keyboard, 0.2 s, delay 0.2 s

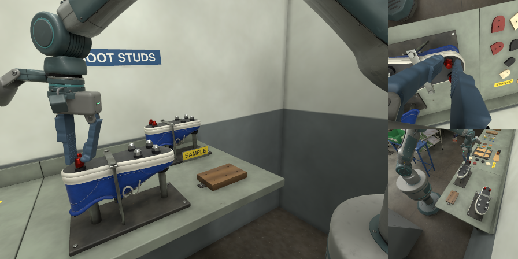R -281 152 414, -13 99 0, -99 -13 -4, 21. Camera 353, -2 25 97, 100 7 0

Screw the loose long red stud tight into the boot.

> d4 s3 q26
